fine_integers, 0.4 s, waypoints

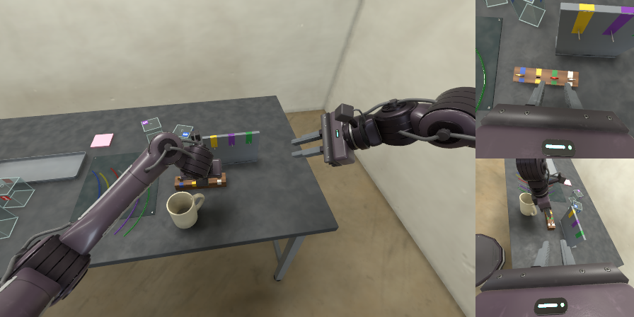R 495 -209 279, 41 66 -63, 90 -17 41, 22. L 589 35 96, 50 -1 -87, -3 -100 0, 38. Base. Camera 134 -13 669, 66 -9 -74, -13 -99 0
49472,-20914,27879,-18932,-18895,-12341,2180,58869,3454,9580,30288,-542,8113,3797,0,0,0

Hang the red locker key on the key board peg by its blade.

45507,-20383,25879,-18028,-19374,-12221,2180,58817,3594,9487,30289,-540,8112,3896,-1,33,1
